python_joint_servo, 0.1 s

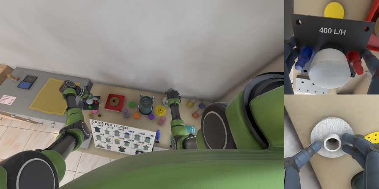R joints 16 -7 86 -14 -40 -158, 451 -343 35, 0 0 -100, -86 50 0, 37, tips 0 -28 145, 12 27 147, -12 27 147. L joints 15 23 61 35 -104 63, 563 285 111, 0 0 -100, -26 -97 0, 113, tips 0 64 146, 12 -66 147, -12 -66 147. Torso joints 759. Base. Head -14 63. Camera 96 -15 984, 44 -11 -89, -25 -97 0
right.servo_j([0.276, -0.122, 1.495, -0.242, -0.703, -2.760])
right.gripper.move(0.037)
right.move_thumb(0.000, -0.028, 0.145)
right.move_index(0.012, 0.027, 0.147)
right.move_middle(-0.012, 0.027, 0.147)
left.servo_j([0.259, 0.395, 1.072, 0.608, -1.810, 1.091])
left.gripper.move(0.113)
left.move_thumb(0.000, 0.064, 0.146)
left.move_index(0.012, -0.066, 0.147)
left.move_middle(-0.012, -0.066, 0.147)
torso.move(0.759)
base.move(0.000, 0.000, 0.000)
head.move(-0.250, 1.097)

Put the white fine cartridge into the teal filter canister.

right.servo_j([0.277, -0.123, 1.494, -0.242, -0.702, -2.760])
right.gripper.move(0.034)
right.move_thumb(0.000, -0.024, 0.145)
right.move_index(0.012, 0.023, 0.147)
right.move_middle(-0.012, 0.022, 0.147)
left.servo_j([0.258, 0.394, 1.076, 0.608, -1.813, 1.094])
left.gripper.move(0.098)
left.move_thumb(0.000, 0.018, 0.145)
left.move_index(0.012, -0.031, 0.149)
left.move_middle(-0.012, -0.031, 0.149)
head.move(-0.249, 1.097)
